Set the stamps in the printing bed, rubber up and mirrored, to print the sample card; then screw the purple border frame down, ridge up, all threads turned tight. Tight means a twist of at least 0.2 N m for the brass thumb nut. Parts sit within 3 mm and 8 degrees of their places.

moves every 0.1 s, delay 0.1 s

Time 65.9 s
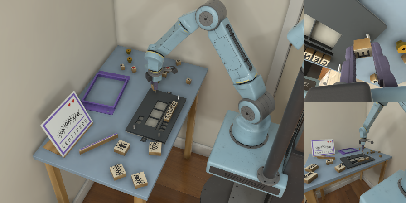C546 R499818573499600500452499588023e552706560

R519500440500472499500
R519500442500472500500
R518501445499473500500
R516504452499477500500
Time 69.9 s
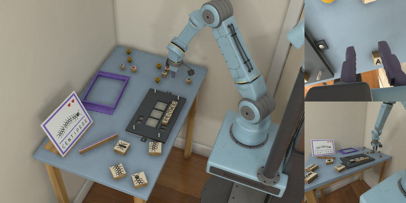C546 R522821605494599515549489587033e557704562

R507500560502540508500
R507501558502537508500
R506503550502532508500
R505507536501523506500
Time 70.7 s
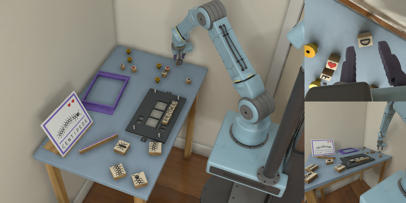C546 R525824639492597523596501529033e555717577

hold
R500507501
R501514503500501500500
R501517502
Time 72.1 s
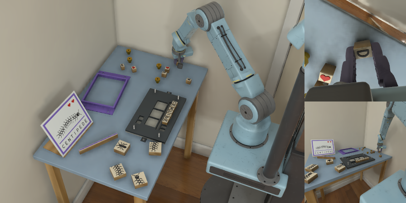C546 R526832640492597523596501528023e554721580

R499475496
R496469481500503500500
R493472463499507500500e496472466
R490483447499510500500e489475459
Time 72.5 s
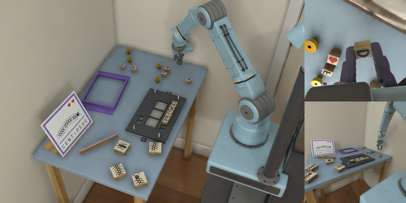C546 R525821634493597523597501525023e555715574

R489494440499511499500e483481456
R487499435499511499500
R487500436500511500500
R487500435500512500500
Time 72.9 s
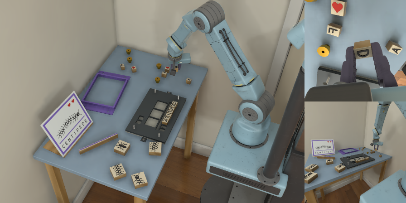C546 R520818608497597523600501509023e548705556

R487500435500512499500
R488500436500511499500
R488500435500511500500
R488500437500511500500
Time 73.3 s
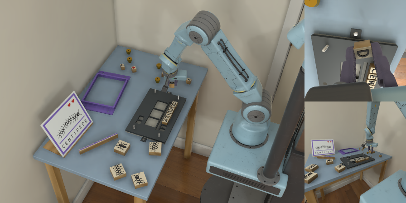C546 R515818580501597523600501492023e541702533

R487500438500511500500
R487500438500511500500
R488500436500511500500
R488501437500511500500
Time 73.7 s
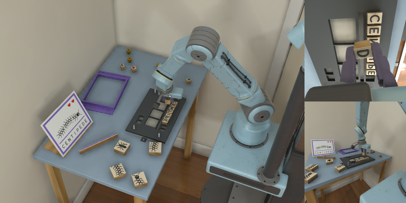C546 R510818553505597523597501475023e538702509

R488502442501510500500
R491508459501507500500
R496514478500504500500
R498511492
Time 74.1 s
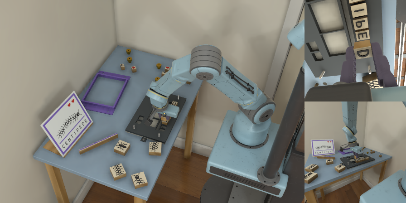C546 R505821531508597523593501463023e539705489

hold
R500500500
R500500500
R500501500
R500507499
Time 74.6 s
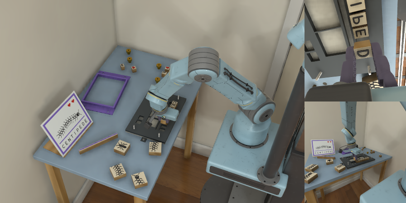C546 R505823530508597522593501462023e537707488

R500514499
R500515499
R500512500
R500510500
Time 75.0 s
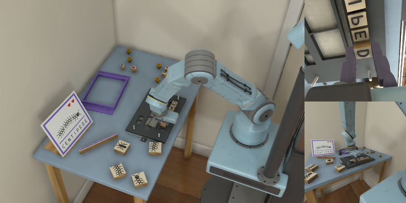C546 R505827530508597522593501462023e534710488

R500509500
R500506500
hold
hold
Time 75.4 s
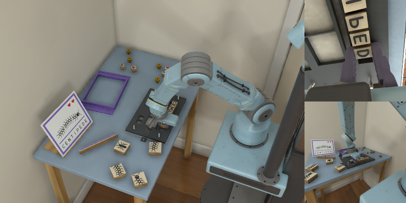C546 R505831530508597522593501462023e532712489

R500501500500500500510
R500501500500500500505
hold
hold
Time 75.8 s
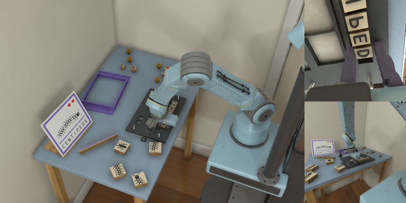C546 R505831530508597522593501462032e531712489

R500494500
R499483500
R495476508499495499505
R488478525497484498500
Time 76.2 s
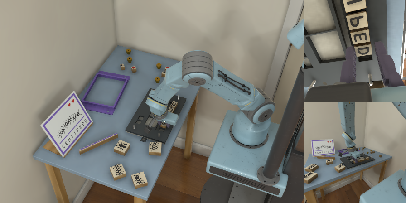C546 R505828530508597522593501462028e534710489

R481485540495475497500
R479493545494470497500
R477499547494467498500
R477501549494467498500
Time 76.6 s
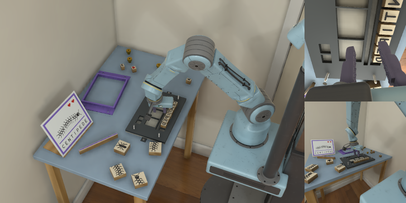C546 R498821544505598518600496494033e534706505

R477501549495466498500
R475501551495465499500
R475502552496464500500
R474502555496462501500
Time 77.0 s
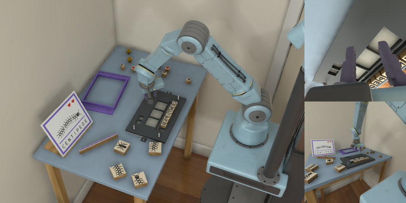C546 R488821566500599512590495544033e532709530

R473501555496461502500
R472501557497460502500
R473502556498461503500
R473502554499462504500
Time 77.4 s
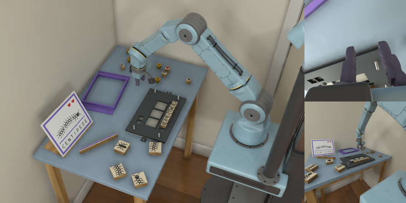C546 R476821590493600505550499586033e533718555

R474501553499463504500
R476501547499466504500
R479502540500471504500
R481502535501475504500
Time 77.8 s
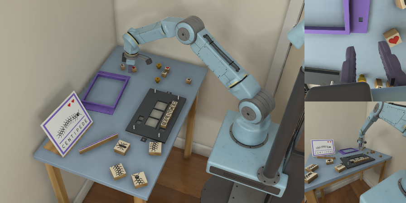C546 R466821613487599498499502600033e534735575

R483504529501479504500
R487508523500483503500
R492509515500489502500
R496505507500495501500
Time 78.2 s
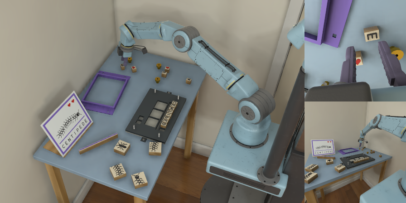C546 R459823626484598494467500594033e531753583

hold
R499500499
hold
R498503500500501500500
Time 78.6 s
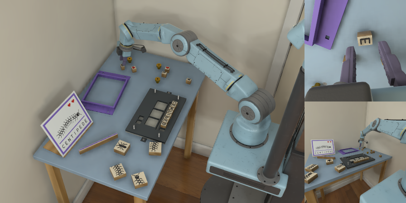C546 R458824628483598493463500593033e531757584

R497510501500504500500
R496516501500505500500
R497517502
R499512502501501500467
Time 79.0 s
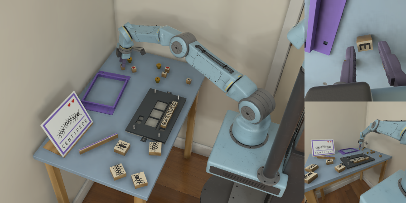C546 R457828628483598494467500594033e529760584

hold
hold
hold
hold
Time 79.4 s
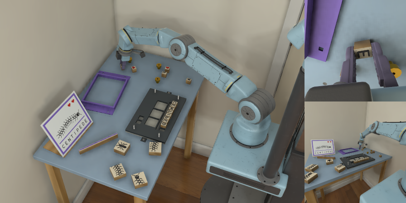C546 R457831629483598495468499595023e529762584

hold
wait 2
R500494500
R500481500
R502473495499503500500
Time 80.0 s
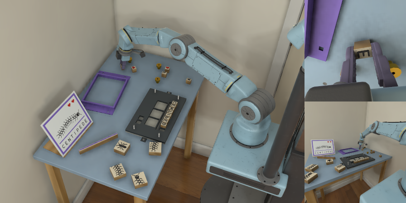C546 R457830629483598495468499595023e529762584

R507476484499510499500
R512481476499516497500
R514483470499519497500
R516491464499522497500
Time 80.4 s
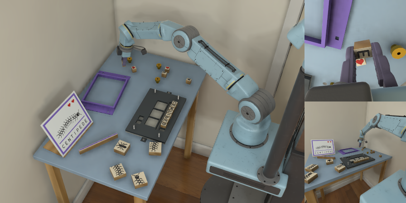C546 R459820623484599496481501598023e532747580

R519497459499526496500
R521499453499529496500
R524500447499533496500
R526500443500536496500
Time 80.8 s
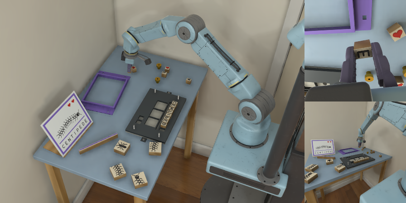C546 R467818605487599500519503598023e535727569

R527499441501538497500
R528499438501539497500
R528499438501539497500
R527500439502539498500
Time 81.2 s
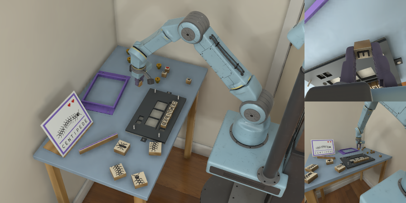C546 R479818580493600505568501573023e535712548

R526499441503538499500
R524500443503536499500
R523500444503535499500
R523500445504534500500
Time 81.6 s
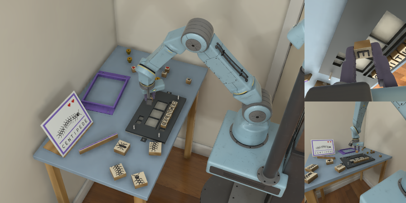C546 R490818555499599511597498526023e536704523

R523500448504533501500
R522501449505532501500
R517507461504525501500
R510515476502515501500
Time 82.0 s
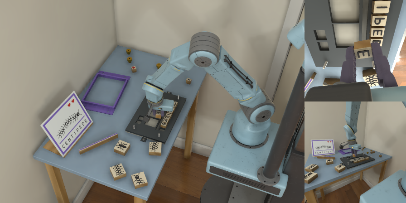C546 R500818532504599515597499476023e540702499

R504514491501507500500
R502507497
hold
hold
